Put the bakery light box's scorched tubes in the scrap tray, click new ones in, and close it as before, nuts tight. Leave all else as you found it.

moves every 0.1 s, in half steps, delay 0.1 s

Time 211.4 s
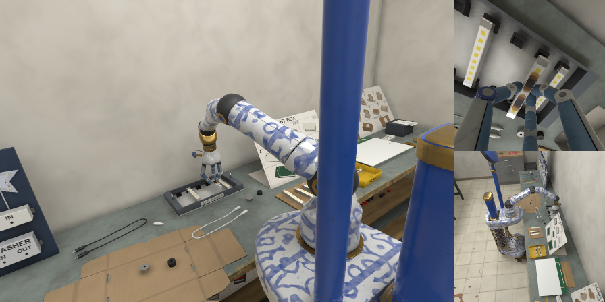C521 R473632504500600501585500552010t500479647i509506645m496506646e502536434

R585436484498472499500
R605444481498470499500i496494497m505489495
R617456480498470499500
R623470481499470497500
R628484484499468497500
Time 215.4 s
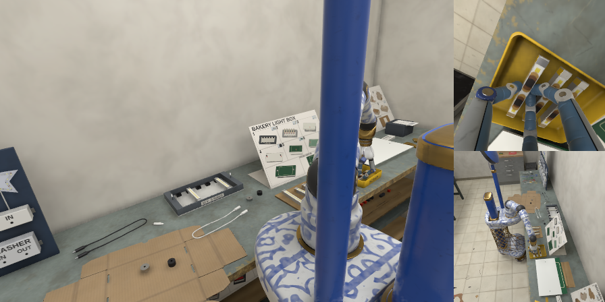C521 R637641502499600503444497583010t500478647i510505645m496505646e594536445

Rt500503499i500498500m501498499
R500500500t500499500i501500500m499500500
Rt500499500i501501500m499500500
Rt500499500i502501500m498501500
R498496499t500498500i503501500m497501500
R498478499500498500500t500495499i507504500m492503500
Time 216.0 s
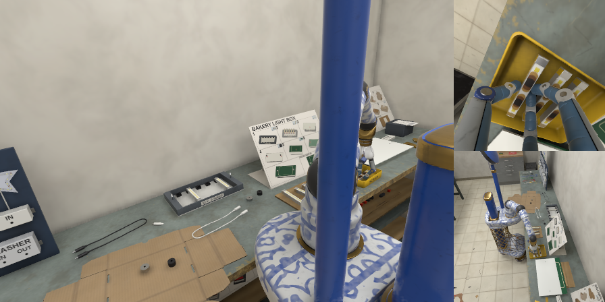C521 R637641502499600503443497582014t500476647i511506645m495507647e594536445

R495458497500492500500t500493499i509506501m485506500
R481450490500476500500t500496499i508505501m486506500
R462452482499460502500t500501500i506503501
R433458472497450501500t500504500
R409468463497448501500t500504500m498500500
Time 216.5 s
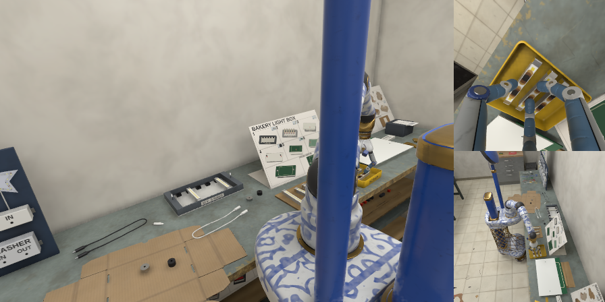C521 R633631500499600503430497571036t500470646i521512646m480513646e592527441

R393478460497448501500i501501500
R386486458496448503500
R383492457498450504500
R384496455498452504500
R384500455496452503500
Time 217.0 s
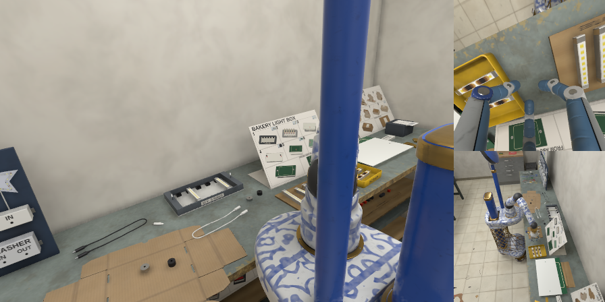C521 R607626490497600502406497534035t500474646i522513646m478513646e580510431

R384506455498454504500
R384510455498456504500
R385510453498458504500
R392512452497458505500
R402512455499460506500
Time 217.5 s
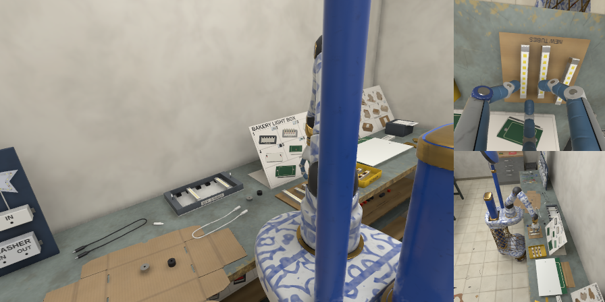C521 R572627476495600499401495487035t500474646i523513646m478513646e569502424

R418512462500462504500
R437510469498466504500
R465506484498480504500
R489502494
hold
